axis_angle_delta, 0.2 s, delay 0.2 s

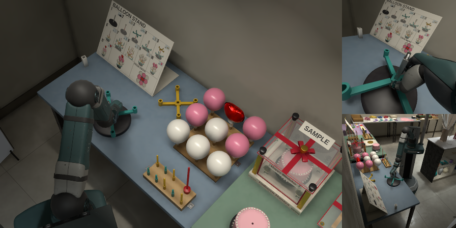R 578 -239 66, 33 20 -92, 59 -81 4, 10, tips 16 29 124, 15 63 125, 7 45 63. Base. Camera -534 -112 1597, 54 -20 -82, -34 -94 1

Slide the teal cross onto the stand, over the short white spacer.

position: -0.1 -0.1 0.2; rotation: 0.34 0.91 0.25 0.1; gripper: 1.4; thumb: 0.0 -0.3 0.0; index: 0.0 0.4 0.0; middle: 0.0 0.0 0.0
base: 0.0 0.0 0.0
